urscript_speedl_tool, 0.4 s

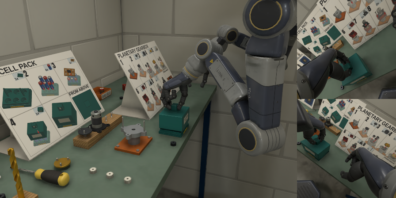R 194 308 1012, -5 97 -24, -98 1 22, 21, tips 15 22 124, 15 72 125, 7 43 74, -10 40 66, -21 39 60. L 91 344 860, 0 100 -1, 92 0 -40, 17, tips 15 -31 124, 23 -63 125, 6 -63 125, -10 -43 56, -22 -42 51. Base. Camera 439, 0 34 94, 100 1 0

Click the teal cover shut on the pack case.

speedl(in_tool([0.000, 0.000, 0.000, 0.00, 0.00, 0.00]), a=5) # right
rq_move(199) # right
set_thumb([0.000, 0.000, 0.000]) # right
set_index([0.000, 0.000, 0.000]) # right
set_middle([0.000, 0.000, 0.000]) # right
set_ring([0.000, 0.000, 0.000]) # right
set_little([0.000, 0.000, 0.000]) # right
speedl(in_tool([-0.002, 0.000, 0.020, 0.01, 0.02, 0.00]), a=5) # left
rq_move(249) # left
set_thumb([0.000, 0.000, 0.000]) # left
set_index([0.000, 0.000, 0.000]) # left
set_middle([0.000, 0.000, 0.000]) # left
set_ring([0.000, 0.000, 0.000]) # left
set_little([0.000, 0.000, 0.000]) # left
set_base([0.000, 0.000, 0.000])
